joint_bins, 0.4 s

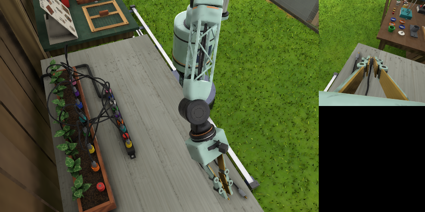R joints 32 52 86 70 29 76, 992 -427 69, 64 14 -76, 21 -98 0, 13. Torso joints 49. Camera 1154 -759 930, -57 24 -79, 40 92 0

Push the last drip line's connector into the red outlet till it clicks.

126 125 107 21 146 228 0 128
